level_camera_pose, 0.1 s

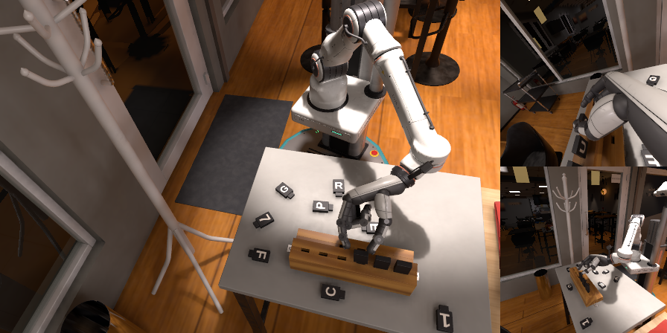R 161 887 400, -24 49 -84, -95 4 30, 22, tips 22 37 176, 22 96 178, 9 65 88, -14 61 79, -31 60 72. Base. Camera 1900, -11 79 60, 99 13 0
R540722350476549416405504530022t500500500i500500500m500500500r500500500l500500500 B500500500

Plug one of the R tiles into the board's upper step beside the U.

R536721352475550417404501529024t500498500i499502500m500497510r501496507l501497505
